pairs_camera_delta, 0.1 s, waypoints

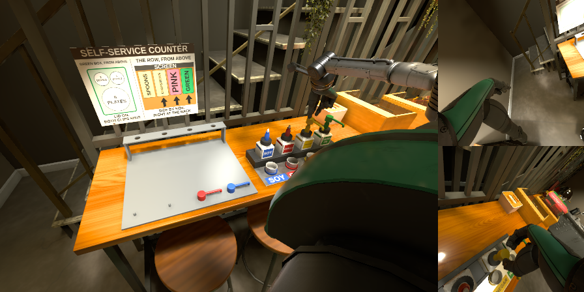R 363 -126 731, -1 80 60, 72 -40 56, 27, tips 15 26 124, 24 68 125, 6 68 125, -10 40 65, -21 39 59. L -492 60 -112, -1 81 59, 71 42 -57, 96, tips 15 12 123, 21 -106 124, 4 -106 125, -13 -107 122, -28 -104 102. Base. Head -45 36. Camera 523, 1 -81 -59

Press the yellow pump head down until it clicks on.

R: position x=+0 y=+2 z=+1 rotation rx=+0.0 ry=+0.0 rz=+0.0 grip=-6 thumb thumb_x=+1 thumb_y=+6 thumb_z=-1 index index_x=-1 index_y=-1 index_z=+0 middle middle_x=+0 middle_y=-3 middle_z=-1 ring ring_x=+0 ring_y=+0 ring_z=+0 little little_x=+1 little_y=+0 little_z=+0 | L: position x=+0 y=+0 z=+0 rotation rx=+0.1 ry=-0.1 rz=+0.0 | base forward=+0 left=+0 turn_left=+0.0 | head pan=+0.2 tilt=-0.1
